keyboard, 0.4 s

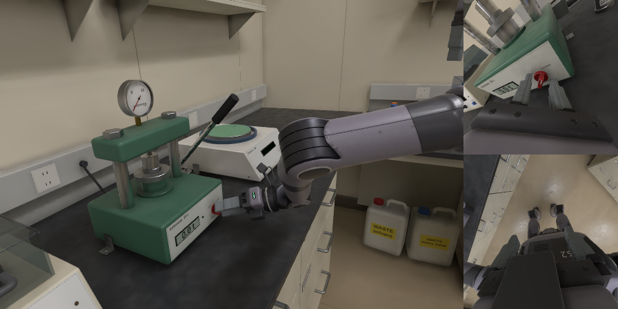R 555 45 699, 0 100 0, 96 0 28, 94. L -49 416 685, -94 28 19, 34 71 62, 36. Camera 1274, -2 35 94, 100 6 0

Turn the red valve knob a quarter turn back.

L> x36
